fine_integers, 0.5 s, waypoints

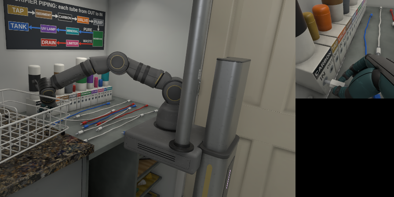R 637 223 52, 65 19 -73, -3 -96 -28, 3, tips 15 29 104, 15 50 105, 6 38 52. Base. Camera -323 880 447, 49 -84 -26, -85 -52 9
63697,22297,5225,-27062,1814,-9964,260,1463,2876,10439,1476,5003,10522,556,3788,5205,0,0,0

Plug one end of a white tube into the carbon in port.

64418,22270,5225,-27048,1810,-9988,0,1647,4412,9908,1597,3328,9857,551,3790,5283,6,-6,-1
